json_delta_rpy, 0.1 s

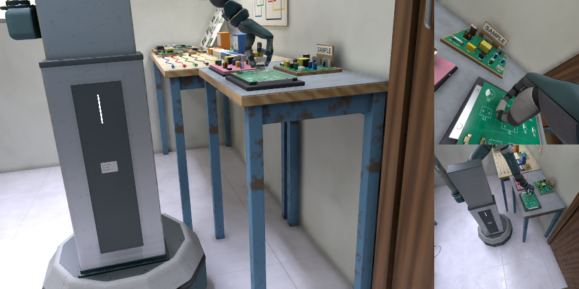R -95 -499 854, 0 1 -100, -32 -95 0, 12, tips 15 28 124, 15 65 125, 7 45 62. Base. Camera -1252 -65 993, 92 -22 -31, -25 -97 -6

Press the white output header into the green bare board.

{"arm": {"position": {"x": 0.1, "y": -0.2, "z": -2.9}, "grip": 0.00}}
